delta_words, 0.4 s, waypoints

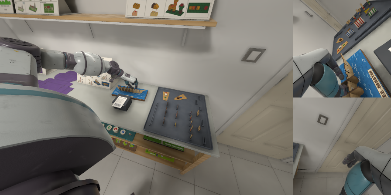R 557 144 94, 0 100 0, 74 0 68, 119, tips 21 -14 152, 30 130 154, 6 130 155. L -122 566 727, 14 96 26, -99 11 12, 6, tips 22 -40 153, 23 -78 155, 9 -54 92. Base. Head 48 44. Camera 640, 0 69 72, 100 0 0

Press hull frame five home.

R right 0 tipaway 0 L left 2 up 18 open 7t499507501i500500500m500500500 B500500500
